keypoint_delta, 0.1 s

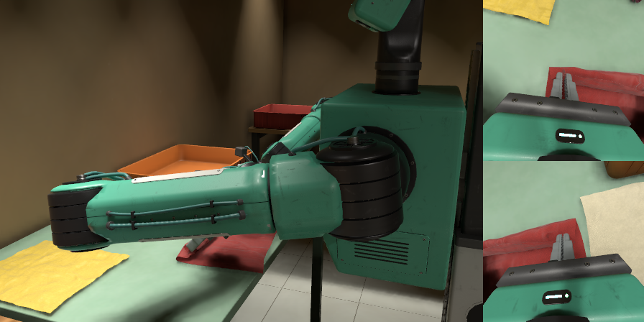R -35 453 1177, -61 75 25, 37 0 93, 2. L -111 453 983, -61 75 24, 36 0 93, 6. Base. Camera 489, 0 26 97, 100 1 0

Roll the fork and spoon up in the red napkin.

R502508500501502495504502504 L501509499500502494504501502 B500500500
